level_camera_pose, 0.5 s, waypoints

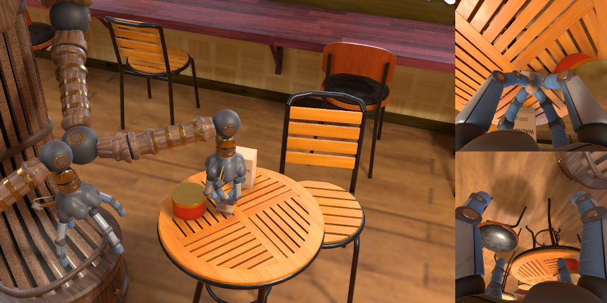R -370 1103 1068, 21 98 -3, 60 -10 79, 195, tips 0 -110 179, 109 0 179, 0 109 179, -109 0 179. L 5 1132 1268, 0 100 -1, -80 -1 -59, 21, tips 0 21 175, 20 0 175, 1 -20 175, -21 0 175. Camera 1841, 1 60 80, 100 -1 0
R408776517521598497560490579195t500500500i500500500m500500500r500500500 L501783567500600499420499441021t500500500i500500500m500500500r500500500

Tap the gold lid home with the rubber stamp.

L495766568500600499420499441007t500478485i469499478m499532477r532499477
